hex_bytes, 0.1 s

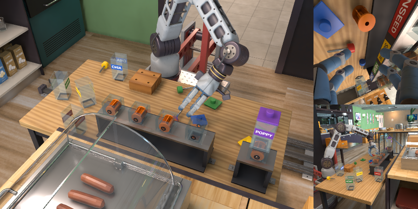R 103 752 859, -59 80 -14, -28 -36 -89, 54, tips 18 -35 147, 18 35 147, -18 34 147, -18 -34 147. Base. Camera 865, -1 65 76, 100 1 0

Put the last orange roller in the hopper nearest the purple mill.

8808167E48397C8726930800800800800800800800800800800800800800800800
